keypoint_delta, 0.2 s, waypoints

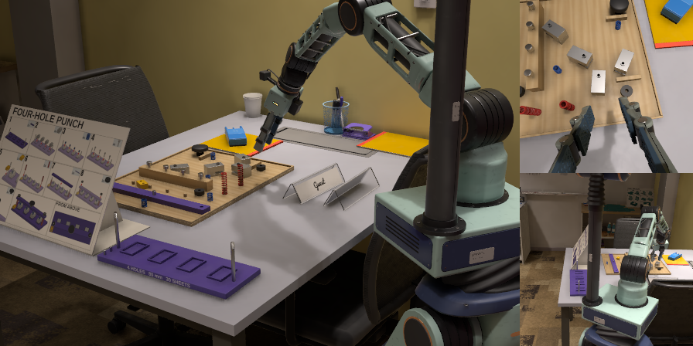R 0 639 2027, -35 88 32, 47 -13 87, 42. Base. Camera 762, -1 34 94, 100 2 0

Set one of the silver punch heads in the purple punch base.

R460529517480485518503498503 B500500500
